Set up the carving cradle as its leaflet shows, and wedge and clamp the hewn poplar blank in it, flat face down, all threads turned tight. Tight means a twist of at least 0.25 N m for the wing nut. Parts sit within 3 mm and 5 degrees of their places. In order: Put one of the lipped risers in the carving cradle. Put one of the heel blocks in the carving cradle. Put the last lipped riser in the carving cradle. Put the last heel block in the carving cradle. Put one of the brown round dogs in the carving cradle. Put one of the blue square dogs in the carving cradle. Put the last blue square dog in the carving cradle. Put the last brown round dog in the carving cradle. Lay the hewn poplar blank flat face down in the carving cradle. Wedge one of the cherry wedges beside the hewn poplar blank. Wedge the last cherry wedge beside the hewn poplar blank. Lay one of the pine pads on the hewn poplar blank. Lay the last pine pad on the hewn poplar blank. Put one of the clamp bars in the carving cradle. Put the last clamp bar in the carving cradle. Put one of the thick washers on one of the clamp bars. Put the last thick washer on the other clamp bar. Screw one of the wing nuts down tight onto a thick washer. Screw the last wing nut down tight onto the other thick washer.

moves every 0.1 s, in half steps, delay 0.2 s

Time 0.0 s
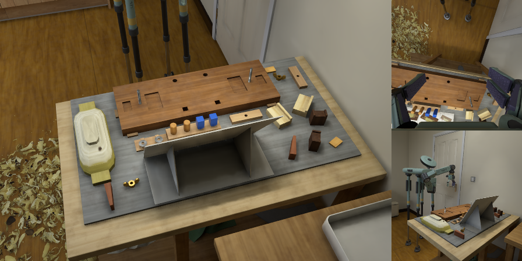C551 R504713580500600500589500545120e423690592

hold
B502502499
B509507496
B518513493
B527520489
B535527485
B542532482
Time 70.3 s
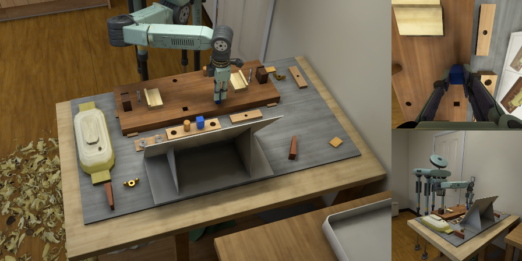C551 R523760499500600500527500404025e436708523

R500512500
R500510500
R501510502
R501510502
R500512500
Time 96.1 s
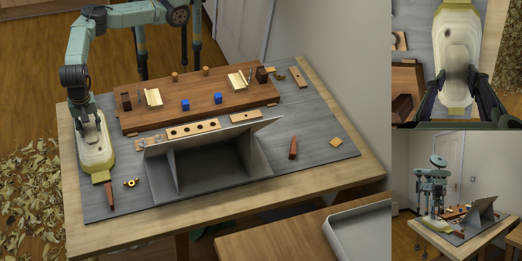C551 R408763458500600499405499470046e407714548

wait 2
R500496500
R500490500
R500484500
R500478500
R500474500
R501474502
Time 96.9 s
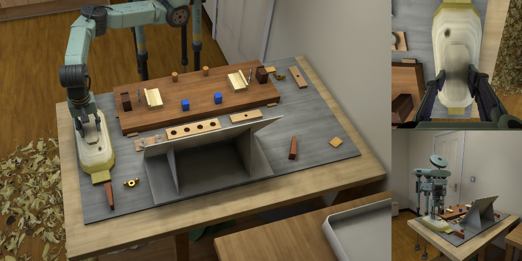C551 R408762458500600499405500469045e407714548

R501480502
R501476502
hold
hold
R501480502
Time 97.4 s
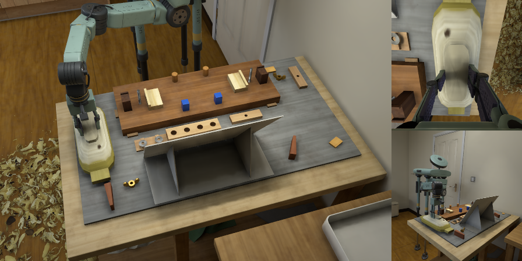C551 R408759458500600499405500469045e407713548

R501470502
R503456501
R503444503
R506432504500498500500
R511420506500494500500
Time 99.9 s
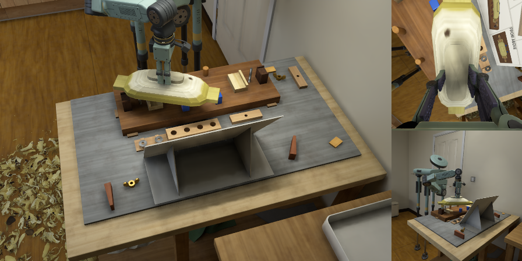C551 R475728490500600500482500402045e414696549

R582500539502464499500
R577504537502466499500
R563512532500472500500
R549520523499478498500
R530524514499488498500
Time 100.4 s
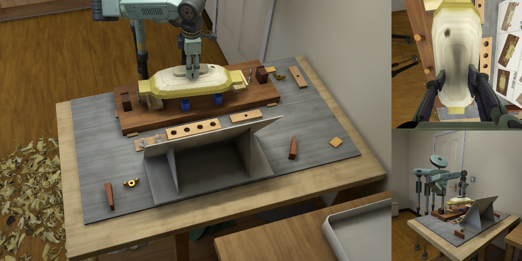C551 R499731501499600500519501402045e421696540

R515522509500494500500
R506512504
R501502502
hold
R498492501
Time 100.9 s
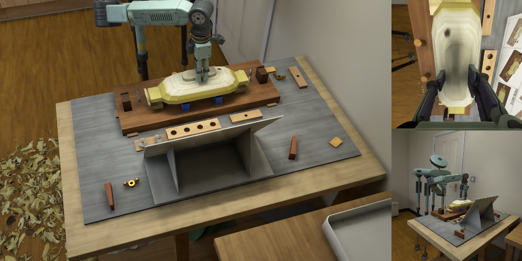C551 R505738504500600500527500404045e424699536

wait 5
R499488503
hold
hold
hold
R499490509
R496492517501500497500
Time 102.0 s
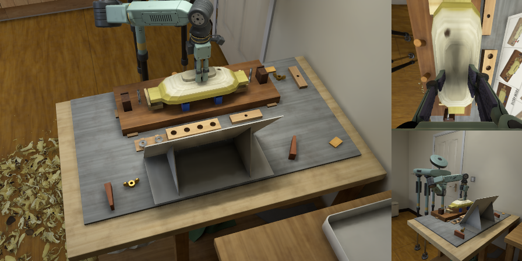C551 R504738504500600500527500404045e423699537

R492494527
R490494533502498495500
R491496534
R492498532503500497500
R492504523
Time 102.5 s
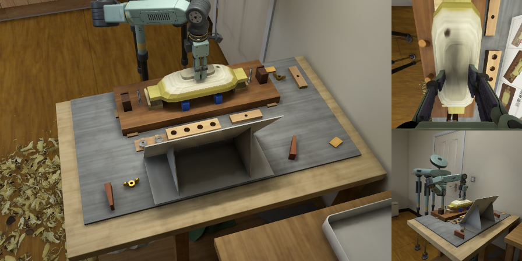C551 R503739508502600501527500404045e420701539

R497506512501500497500e489504509
R498510505e492504506
R498508501e494506502
R497504499e498502501
R496498495
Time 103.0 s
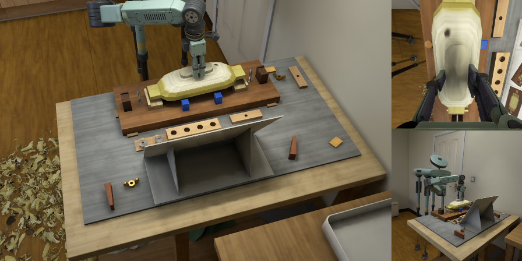C551 R502742513504600502527500404045e416703541

R494494496
R495494498499500503500
R499496498
R503498501498500505500
R504498500498500505500
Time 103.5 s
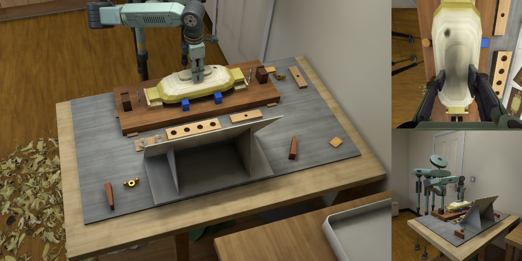C551 R501745512504600502527500404045e416704541

R504498500
R503498501499500503500
R501500502
R501500502
R500500500
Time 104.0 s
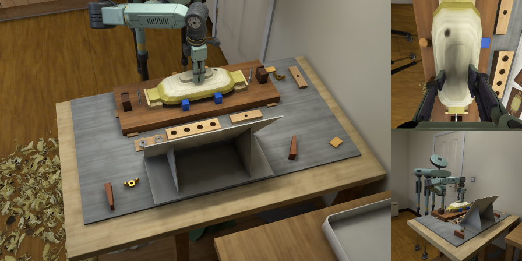C551 R502747512500600500527500404045e417703540

hold
R500500500
hold
hold
R500490500500500500500
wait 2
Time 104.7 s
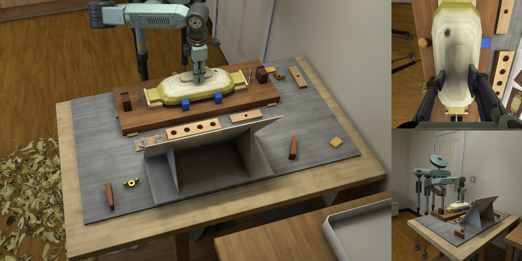C551 R502748512500600500527500404045e418703540

hold
R500500500500500500510
R500500500500500500508
hold
hold
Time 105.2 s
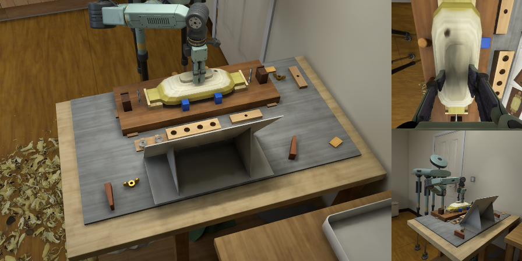C551 R502748512500600499527499404046e418703540

hold
R499496503
R498488501502500499500
R498472501
R500460500
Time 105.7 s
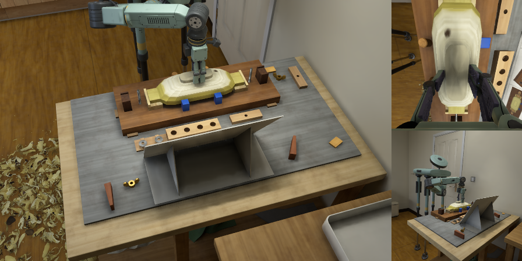C551 R502747512500600500527500404054e418703540

R500460500
R500468500
R500480500
hold
hold
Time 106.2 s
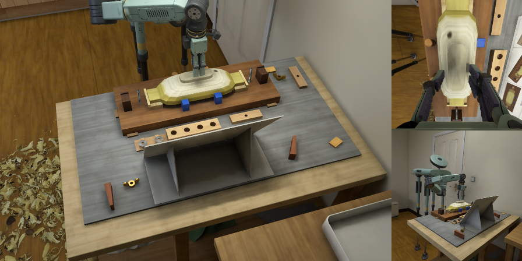C551 R502738512500600500527500404054e419700541

hold
hold
hold
R501500497
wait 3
B500501500
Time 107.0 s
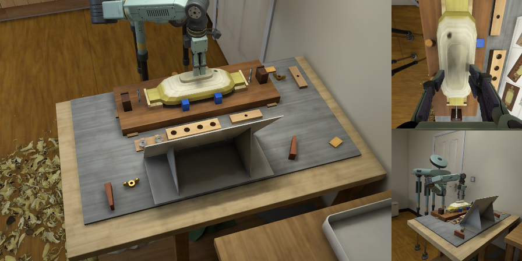C551 R502738512500600500527500404054e419699541

B502507500
B505517500
B507526500
B509531500
B509533500
R500502500 B508530500
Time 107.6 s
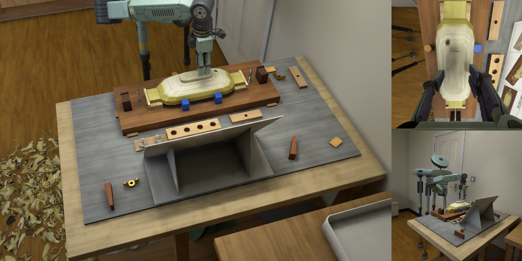C551 R506738512500600500527500404054e425699541

B506523500
B504512500
hold
hold
hold
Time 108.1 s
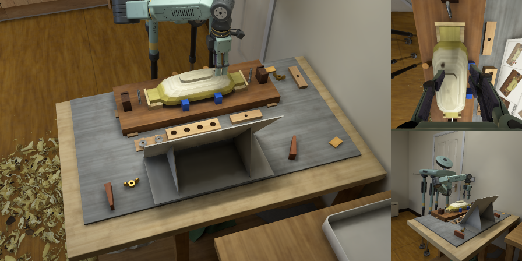C551 R522738512500600500527500404054e439699541

hold
hold
R509502492500514500500
R520506481500532500540
R531508470500550500540
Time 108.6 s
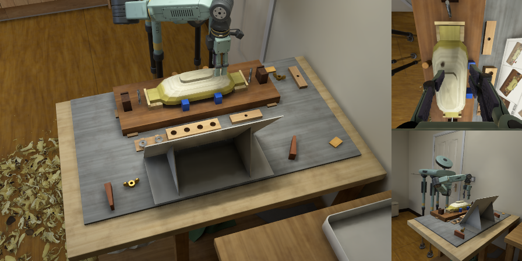C551 R521738512500600500527500404054e439699541

R538510462500562500540e536494472
R541510459500568500540e540504461
R542512456500570500540e542514456
R542512456498570501533e542502467
R545512457498570501500e544508466
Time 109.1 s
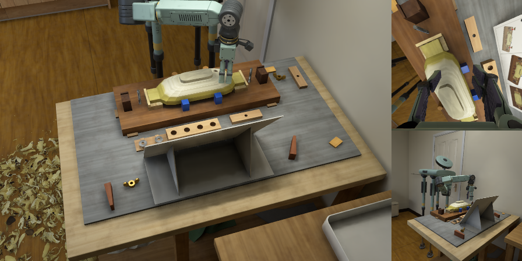C551 R530740504500600501482501402072e447697535

R545512457498570501500e544510466
R543512458497570499500
R543512458497570499500e545506472
R543510458497570499500e546514470
R544512455500572500500
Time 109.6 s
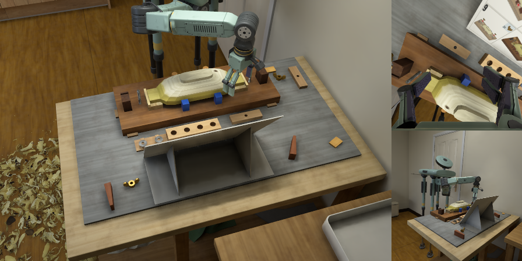C551 R541743493500600501428500431105e459698526

R544512455500570500500
R543512458497568499500
R545512457497570499500e551508481
R545512457497572499500e553522476
R545512457500572500500e554518479
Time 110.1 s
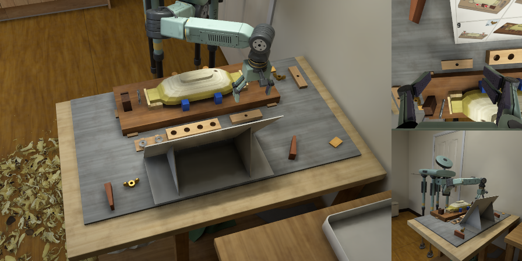C551 R551746483500600501402500480105e472698520

R543512458498570501500
R543510458498568501500
R545512457497570499500
R544512455497572499500
R542512456497570499500
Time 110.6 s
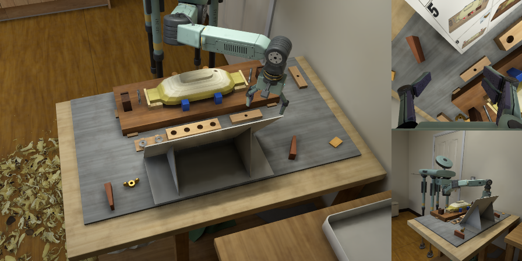C551 R563749471499600501412499548105e487701515

R543512458500568500500
R543514458500570500500
R545516457498570501500
R543520458497570499500
R543524458497570499500
